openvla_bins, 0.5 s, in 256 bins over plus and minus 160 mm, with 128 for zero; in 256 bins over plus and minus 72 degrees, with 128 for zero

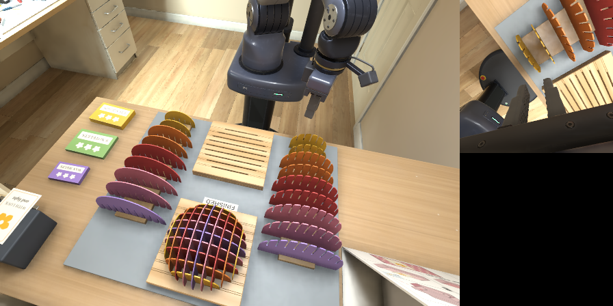R 204 -109 612, -2 60 80, -51 68 -53, 24. Base. Camera 1441, 2 -60 -80

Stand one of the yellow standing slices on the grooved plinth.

147 151 153 128 113 108 55 128 128 128
